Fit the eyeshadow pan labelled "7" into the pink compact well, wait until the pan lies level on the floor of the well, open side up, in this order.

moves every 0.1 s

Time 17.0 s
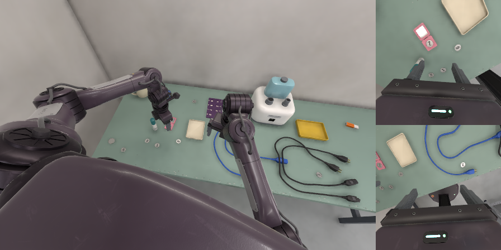C558 R536644324500600500589500454110e554619240 L471674362500600500557500418070e416585317

hold
hold
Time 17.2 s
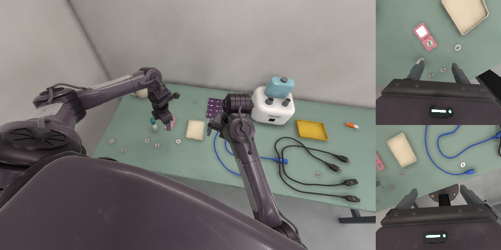C558 R536644324500600500589500454110e554619240 L471673362500600500557500418070e416584317

hold
hold
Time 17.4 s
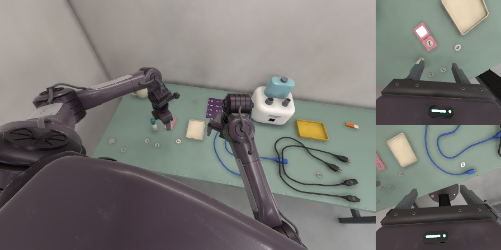C557 R536644324500600500589500454110e554619240 L471673362500600500557500418070e416584317

hold
hold
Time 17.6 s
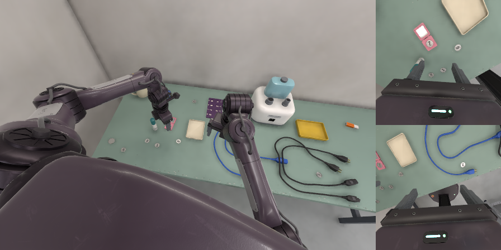C557 R536644324500600500589500454110e554619240 L471674362500600500557500418070e416584317

done
